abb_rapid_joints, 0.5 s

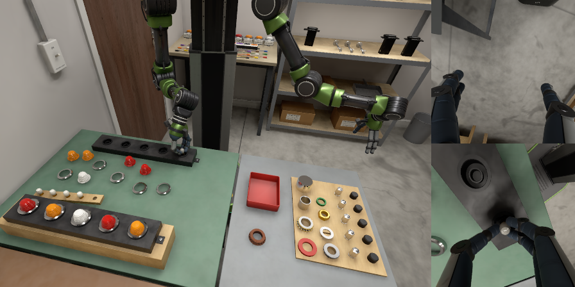R joints -26 -16 122 -32 -86 -122, 381 -132 54, -2 4 -100, -81 58 5, 9, tips 0 -13 145, 12 13 146, -12 13 146. L joints 61 33 62 -37 -112 -70, 294 725 58, 0 0 -100, -100 0 0, 126, tips 0 75 145, 12 -74 147, -12 -74 147. Torso joints 667. Camera 1165 -7 761, -76 2 -65, 1 100 3
T_ROB_R: MoveAbsJ [-25.5,-15.6,122.3,-31.5,-86.0,-122.3], vmax, fine, tool0;
T_ROB_R: g_MoveTo 9.0;
T_ROB_R: Set_thumb [0.0,-12.9,144.8];
T_ROB_R: Set_index [11.5,13.3,146.1];
T_ROB_R: Set_middle [-11.5,13.1,146.1];
T_ROB_L: MoveAbsJ [60.6,32.5,62.0,-37.2,-112.1,-69.6], vmax, fine, tool0;
T_ROB_L: g_MoveTo 126.1;
T_ROB_L: Set_thumb [0.0,75.2,145.4];
T_ROB_L: Set_index [11.5,-74.1,146.5];
T_ROB_L: Set_middle [-11.5,-74.1,146.5];
Set_torso [667.2];

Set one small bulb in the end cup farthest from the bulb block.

T_ROB_R: MoveAbsJ [-25.0,-14.8,122.0,-30.8,-87.0,-123.2], vmax, fine, tool0;
T_ROB_R: g_MoveTo 0.0;
T_ROB_R: Set_thumb [0.0,-10.9,143.8];
T_ROB_R: Set_index [11.5,11.3,145.1];
T_ROB_R: Set_middle [-11.5,11.1,145.2];
